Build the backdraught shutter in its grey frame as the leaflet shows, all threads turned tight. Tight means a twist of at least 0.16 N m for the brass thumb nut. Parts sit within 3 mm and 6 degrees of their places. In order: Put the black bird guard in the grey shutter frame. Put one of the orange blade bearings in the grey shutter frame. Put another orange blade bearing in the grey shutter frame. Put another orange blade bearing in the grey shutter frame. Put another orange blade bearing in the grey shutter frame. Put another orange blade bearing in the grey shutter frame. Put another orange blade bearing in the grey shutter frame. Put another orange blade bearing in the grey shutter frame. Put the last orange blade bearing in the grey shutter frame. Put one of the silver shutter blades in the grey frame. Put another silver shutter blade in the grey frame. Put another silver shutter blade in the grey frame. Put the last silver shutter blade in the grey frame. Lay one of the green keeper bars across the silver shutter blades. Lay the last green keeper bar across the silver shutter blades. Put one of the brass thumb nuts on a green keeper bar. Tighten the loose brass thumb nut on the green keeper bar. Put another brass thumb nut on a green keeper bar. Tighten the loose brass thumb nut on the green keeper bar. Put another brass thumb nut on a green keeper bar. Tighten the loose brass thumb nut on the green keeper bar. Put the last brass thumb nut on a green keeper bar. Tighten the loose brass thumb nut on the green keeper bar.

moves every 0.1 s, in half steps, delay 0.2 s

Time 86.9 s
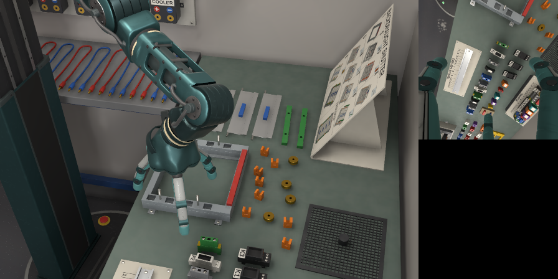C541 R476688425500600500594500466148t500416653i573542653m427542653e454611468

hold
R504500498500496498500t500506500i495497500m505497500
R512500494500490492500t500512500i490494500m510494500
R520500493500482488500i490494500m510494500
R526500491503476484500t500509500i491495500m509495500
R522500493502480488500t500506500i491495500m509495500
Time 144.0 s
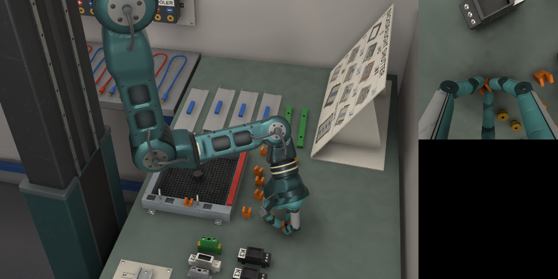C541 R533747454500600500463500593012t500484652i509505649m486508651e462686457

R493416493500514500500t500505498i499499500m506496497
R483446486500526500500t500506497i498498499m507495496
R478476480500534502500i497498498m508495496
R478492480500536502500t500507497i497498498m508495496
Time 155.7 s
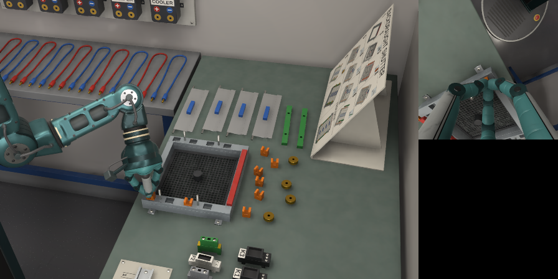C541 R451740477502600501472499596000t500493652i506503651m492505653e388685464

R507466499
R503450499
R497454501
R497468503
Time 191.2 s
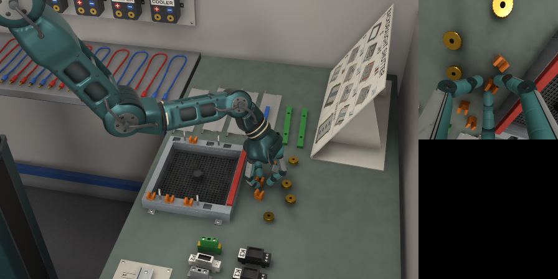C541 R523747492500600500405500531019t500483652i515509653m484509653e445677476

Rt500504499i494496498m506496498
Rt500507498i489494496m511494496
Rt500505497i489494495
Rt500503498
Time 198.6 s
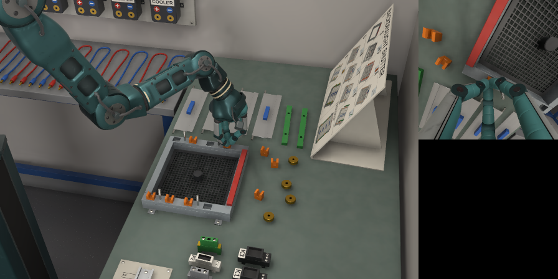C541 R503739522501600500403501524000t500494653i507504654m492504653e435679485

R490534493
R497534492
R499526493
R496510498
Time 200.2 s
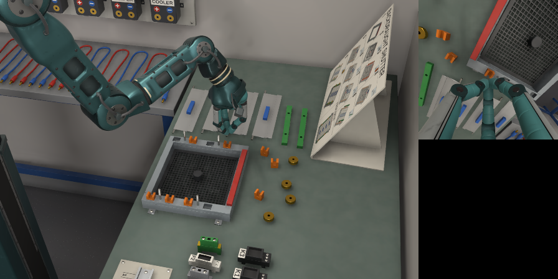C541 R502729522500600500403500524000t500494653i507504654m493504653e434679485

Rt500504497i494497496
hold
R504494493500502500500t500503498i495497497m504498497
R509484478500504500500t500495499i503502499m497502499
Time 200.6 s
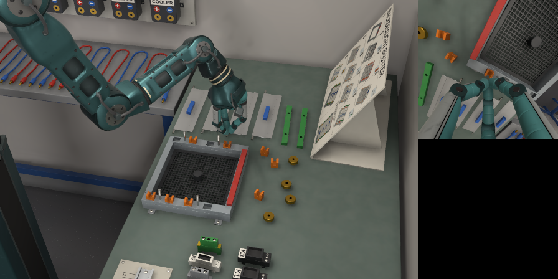C541 R502729522500600500403500524000t500493653i507504653m493504653e434679485

R520482456500508500500t500486499i512507499m489506499
R531490431500514500500t500483500i515509500m486508500
R541496413500518500500
R544500406500518500500i507504500
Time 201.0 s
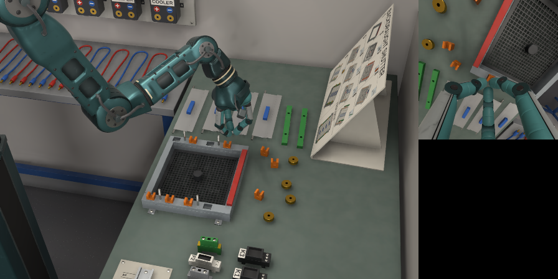C541 R506726515500600500404500529012t500485652i512507652m488507652e435679483

R545500404498518499500m498501500
R543500403498518499500
R540510410500516500500
R535530424500514500500t500501500i499499500
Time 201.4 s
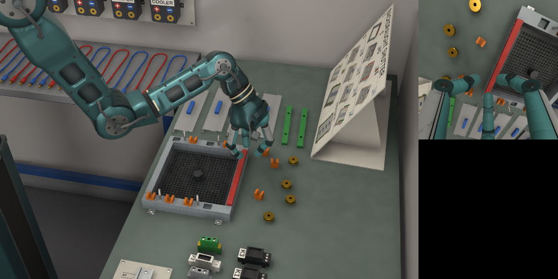C541 R515726495500600500409500542033t500475653i521512652m479512652e439679478

R527542444498510499500
R512544472498506499500
R504534493
R499518502
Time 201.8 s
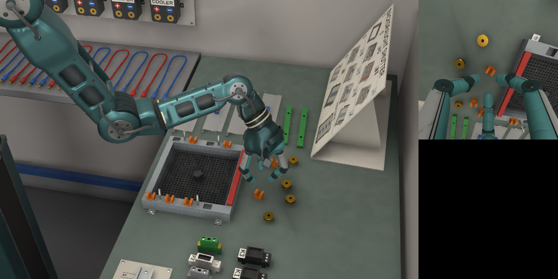C541 R522733480500600500413499550032t500476653i521512652m479512652e443678473

R499504502
hold
hold
R498514499
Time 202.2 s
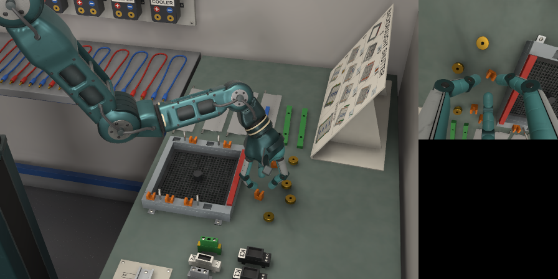C541 R522736480500600500414500550031t500476653i520512652m479512652e443678473

R497528501500498500500
R497540501
R499544502
R500536500
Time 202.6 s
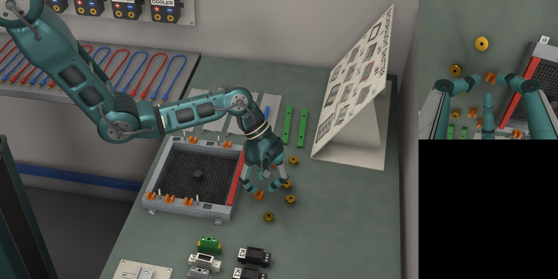C541 R522740480500600500413500550031t500476653i520512652m479512652e443679473

R500524500
R500512500
hold
hold
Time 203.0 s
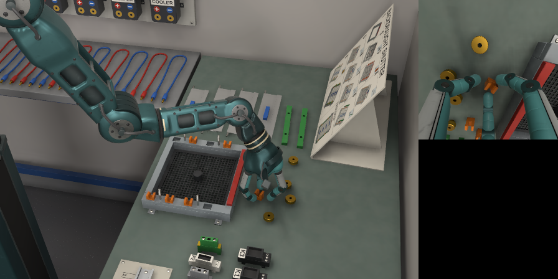C541 R522747480500600500413500550031t500476653i520512652m479512652e443678473

Rt500503500i498499500m502499500
Rt500509500i493496500m507496500
Rt500511500i490494500m510494500
Rt500503499i496498499m504498499
Rt500506497i492495496m508495496
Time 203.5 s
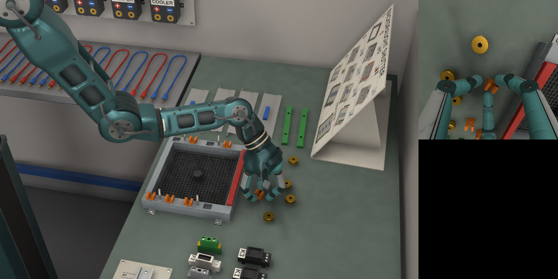C541 R522747480500600500413500550023t500481653i517510653m482510653e443678473

Rt500505497i492495495m508495495
hold
hold
R500498500
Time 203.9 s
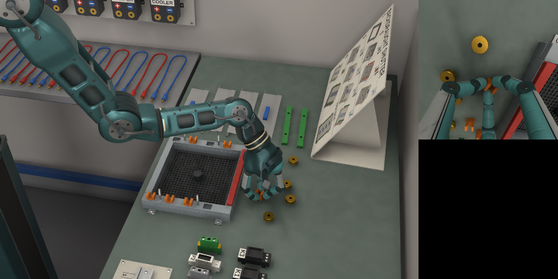C541 R522747480500600500413500550013t500488650i514508652m486508652e443678473

R500480500
R498456499
R498428499
R491414495500496500500m508496496
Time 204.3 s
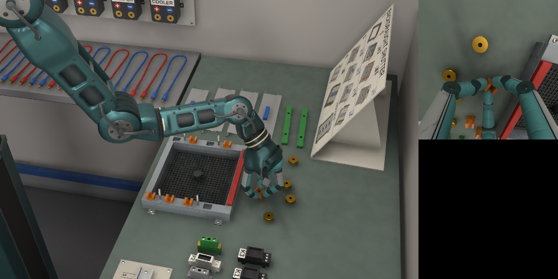C541 R522744480500600500413500550012t500489650i514508652m486508652e443678473

R463428485500488500500
R431454473500482500500
R410478465500478500500i492496496
R403494461499476502500
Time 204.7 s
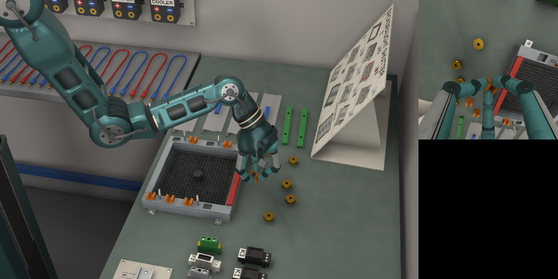C541 R516729478501600500410501544012t500489650i514508652m486508652e438680471

R402510463499476502500
R414522467502480501500
R442538477502486501500
R472548490
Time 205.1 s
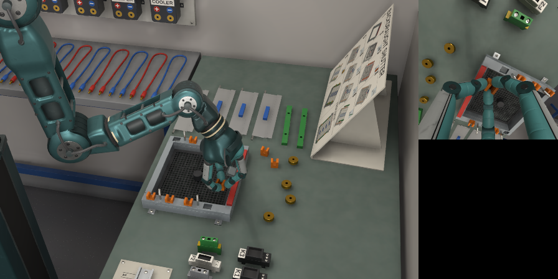C541 R495728470501600500404501528012t500489650i514508652m486508652e417685466

R490548497499498502500
R500538500i492496496
R502520501i492496496
R500504500i492496496
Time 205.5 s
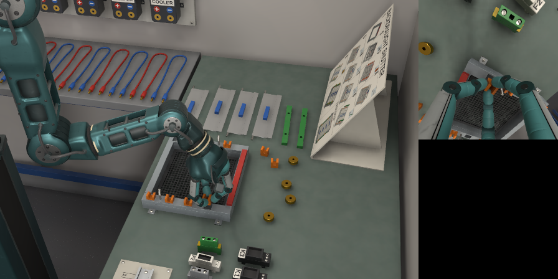C541 R490738467500600500403500524012t500489650i514508652m486508652e407686464

Ri492496496
Ri492496496m508496496
Ri492496496m508496496
R500504500500498504500i492496496m508496496
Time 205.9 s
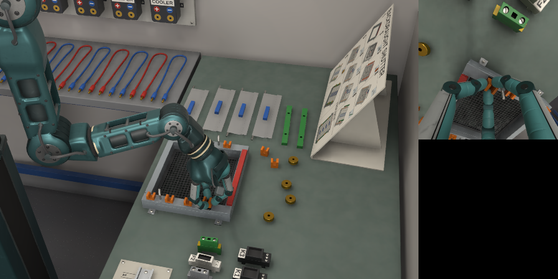C541 R490739467500600500403500524012t500489650i514508652m486508652e407686464

R502508501501496507500i492496497m508496497
R502510501i492497497m508497497
R500510500i492497496m508497496
Ri492497496m508497496
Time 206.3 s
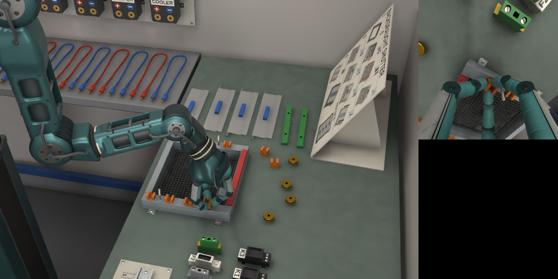C541 R490740468497600501403497522012t500489650i514508652m486508652e408686464

R500504500i492497496m508497496
Ri492497497m508497497
Ri493497497m508497497
Ri494498498m506498498
Ri498499499m502499499
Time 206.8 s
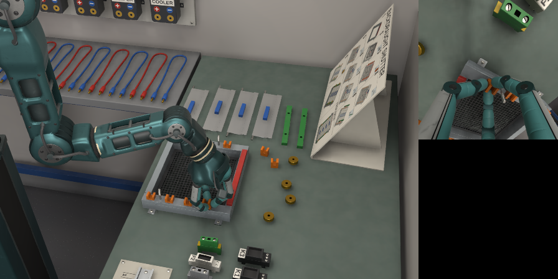C541 R490741468497600501403497522011t500490650i513508651m486508652e409686464

Rt500499500i501500500m499500500
Rt500498500m499501500
Rt500497500i502501500m498501500
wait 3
R500498500
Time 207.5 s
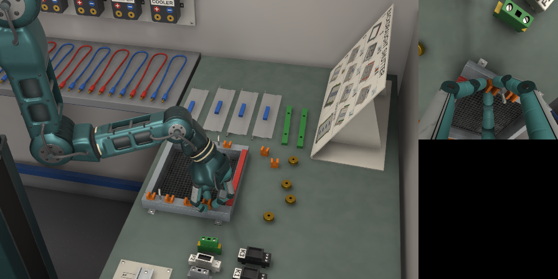C541 R490741467497600501403497522016t500487650i515509652m484509652e409686464

R500486500
R497474501
R496476500499502497500t500497501
R493482501499504493500t500495501i501500500
R496490500t500495502
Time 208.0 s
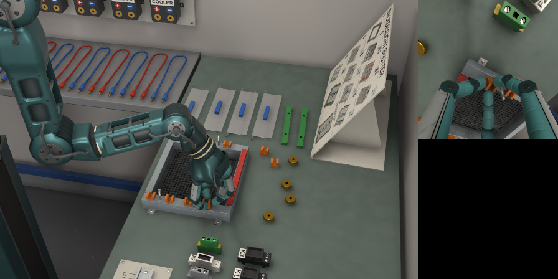C541 R489739468497600501403497522017t500487650i516509652m484509652e408686464

Rt500496502i501501501
Rm499500501
hold
R500500500t500499500
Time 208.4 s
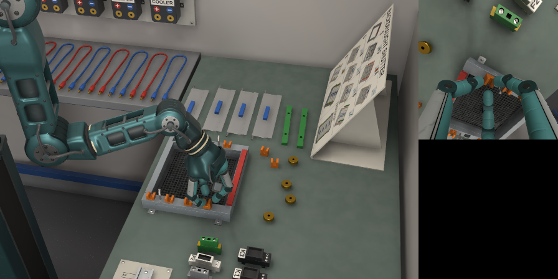C541 R489736468500600500403500524021t500482652i516509652m484509652e406685464

hold
Rt500505500i495497500m505497500
Rt500505500
Rm505497499
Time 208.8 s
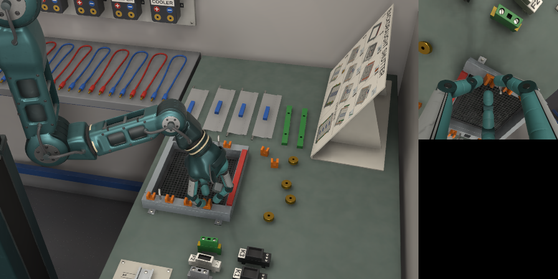C541 R489736468500600500403500524023t500480652i517510653m483510653e406685464

Rt500505500i495497499m506497499
Rt500505500i495497500m505497500
hold
Rt500505500i496498500m504497500
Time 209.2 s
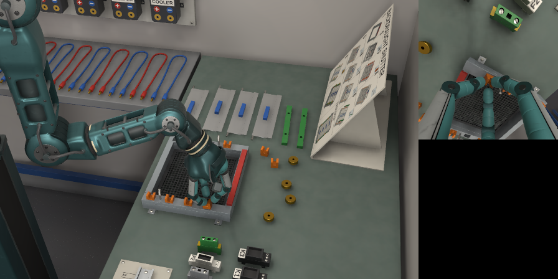C541 R489736468500600500403500524011t500486652i512507653m488507652e406685464

Rt500505500i495497500m505497500
Rt500505500
Rt500502499i497498498m504498498
R500504500t500505497i493496496m507496496
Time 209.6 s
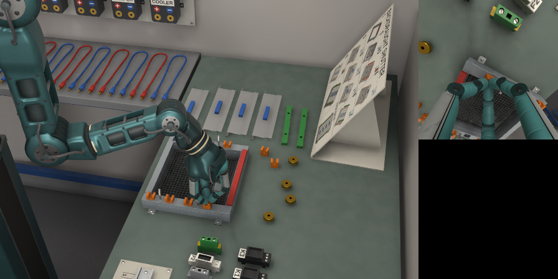C541 R489736468500600500403500524001t500491653i508504653m492504653e406685464

R499512502500502500500t500506497i493496496m508496496
R499520502
R497524501499500502500
R498526499t500506497i492495496m509495495
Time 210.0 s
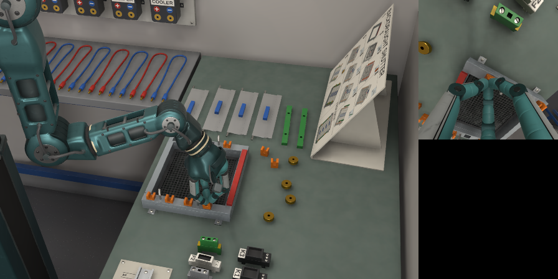C541 R489737468501600500403500524000t500492653i507504653m494504653e406685464

R498532499t500508496i489494494m511493493
R498534499
R497538501
R499536502
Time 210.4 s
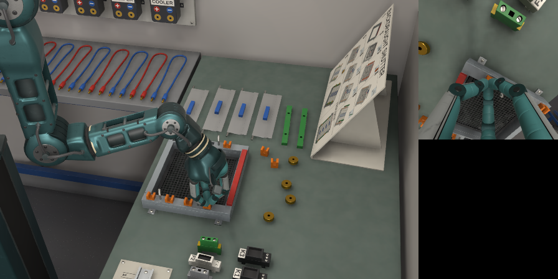C541 R489739468501600500403501524000t500493653i506504653m493504653e406685464

R504536502t500507497i491495495m510494495
R503536504
R498536508
R494536508
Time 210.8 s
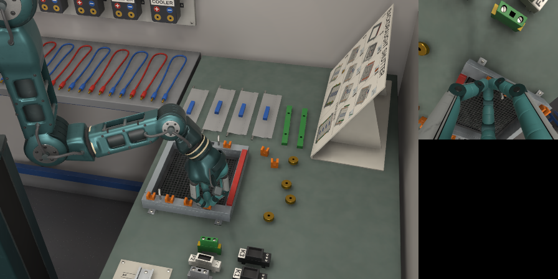C541 R489739468501600500403501524000t500493653i506504653m493504653e407685464

R487536503
R489536499
R494536495
R496528495
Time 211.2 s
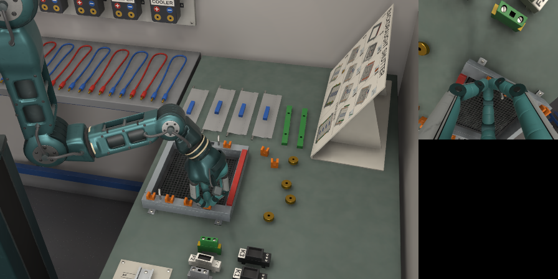C541 R489739468502600500403502524000t500493653i506504653m493504653e406685464

R497512501
R498490504
R498464504
R497448501t500508496i489494494m511494494
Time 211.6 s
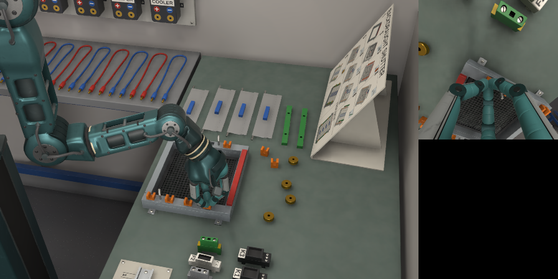C541 R489739468501600500403501524000t500493653i506504653m493504653e406686464

R497454501
R497470501
hold
R503500499
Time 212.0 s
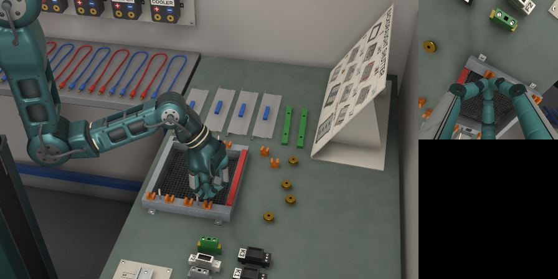C541 R488731468500600500403500524000t500493653i506504653m494504653e407686464

hold
Rt500505498i494496497m507496497
R503494504500504500500t500503498i496497497m505497497
R510482507500510500500t500495499i503502498m497502498
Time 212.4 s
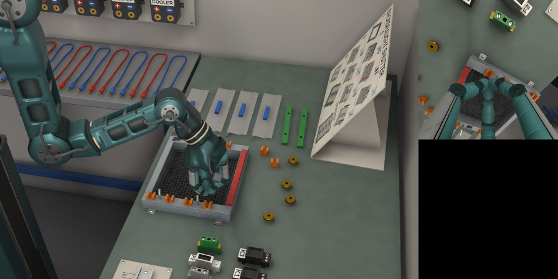C541 R489729468500600500403500524000t500493653i506504653m494504653e408686464

R522482514500518500500t500486499i511507499m488507499
R533492519500528500500t500484500i514508500m486508500
R538498526500534500500m488507501
R540500527500536500500t500495500
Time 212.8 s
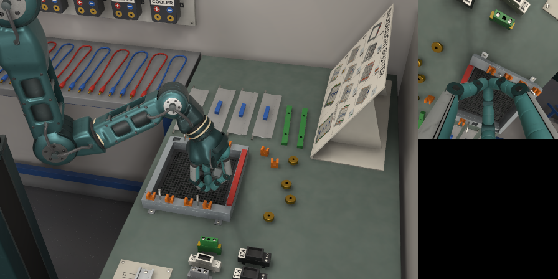C541 R491726469500600500405500532005t500488652i509505652m491505652e411686465

R540500527500536500500i502501500
R538500526498536499500
R538500526498536499500
R538500526500536500500
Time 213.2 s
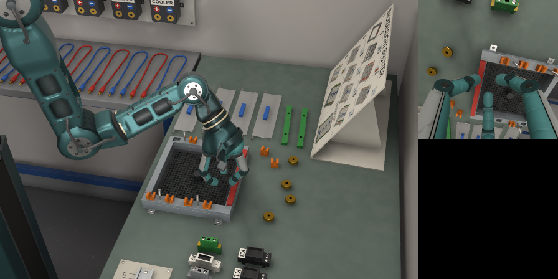C541 R499726475500600500417500555031t500476652i521512653m479512653e423684468

R539500525500536500500
R539500525500536500500
R536500526500536500500
R536500526500536500500
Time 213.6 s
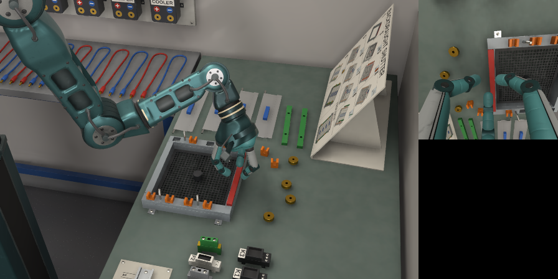C541 R508726481500600500435500576031t500476652i520512653m479512653e435681473

R537500524500536500500
R535500523500536500500
R530500520500530500500
R521498516500522500500
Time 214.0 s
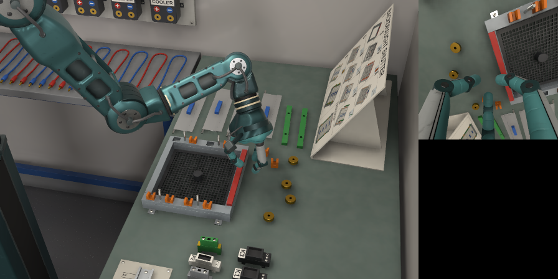C541 R516726486500600500458500591031t500476652i520512653m479512653e447675479

R513498509501512498500
R505500503501504498500
R500500500
hold
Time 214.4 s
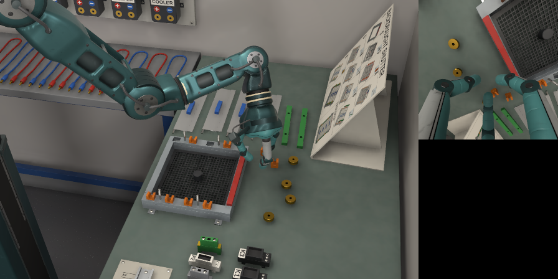C541 R521726490500600499475501597031t500476652i520512653m479512653e455670483

hold
B504500505
B516500519
R502502501 B529501536
